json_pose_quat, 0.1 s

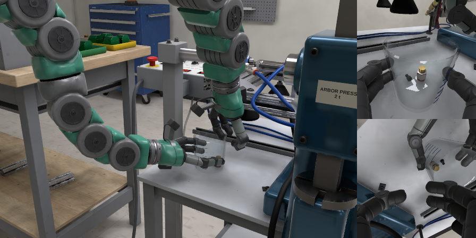R 816 -109 101, 28 8 -96, 34 92 18, 26, tips 0 -23 129, 12 21 130, -12 21 131. L 823 -36 41, 93 -30 -23, -31 -95 0, 74, tips 0 49 145, 12 -42 147, -12 -42 147. Camera 191 -585 445, 65 68 -35, 72 -69 0
{"right": {"position": [0.816, -0.109, 0.101], "rotation": [0.130, 0.183, 0.972, 0.066], "gripper": 0.026, "thumb": [0.000, -0.023, 0.129], "index": [0.012, 0.021, 0.130], "middle": [-0.012, 0.021, 0.131]}, "left": {"position": [0.823, -0.036, 0.041], "rotation": [0.097, 0.773, -0.123, 0.614], "gripper": 0.074, "thumb": [0.000, 0.049, 0.145], "index": [0.012, -0.042, 0.147], "middle": [-0.012, -0.042, 0.147]}}

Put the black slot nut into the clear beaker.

{"right": {"position": [0.818, -0.138, 0.089], "rotation": [0.134, 0.265, 0.954, 0.045], "gripper": 0.027, "thumb": [0.000, -0.023, 0.130], "middle": [-0.012, 0.022, 0.131]}, "left": {"gripper": 0.059, "thumb": [0.000, 0.043, 0.145], "index": [0.012, -0.036, 0.146], "middle": [-0.012, -0.036, 0.147]}}
